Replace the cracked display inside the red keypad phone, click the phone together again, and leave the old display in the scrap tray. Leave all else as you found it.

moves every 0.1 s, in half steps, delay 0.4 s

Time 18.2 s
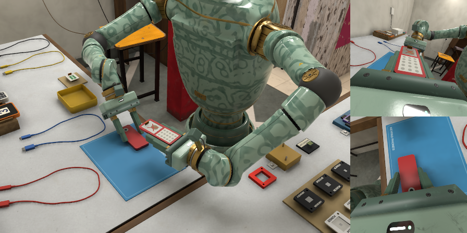C537 R473676455541575449422500437047e430646552 L489649433423501564564500577048e585605421

hold
hold
hold
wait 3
R502490502
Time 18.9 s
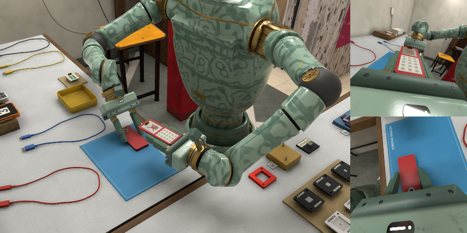C537 R472676455541575449422500437062e430645552 L489649433423501564564500577048e585605421

R502474502
R500452498500496500500
R499432492502492500500
R501416484502488502500
R502408478504484503500
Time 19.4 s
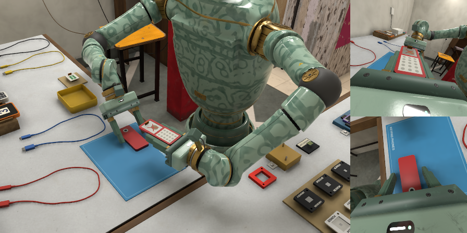C537 R473675455541575449422500437068e429645552 L489649433423501564564500577048e585605421

R500408474504482503500
R501404472504480503500
R513420468501484504500
R533442459502490502500
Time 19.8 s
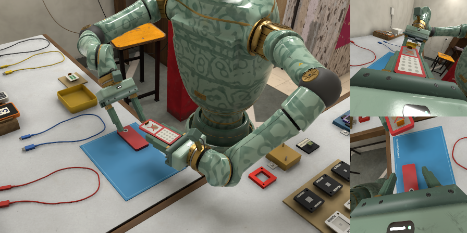C537 R472658452544577454427500431068e428634545 L489649433423501564564500577048e585605421

R544466457502494502500
R540486466e535492459
R526496480498500500500e522504479
hold
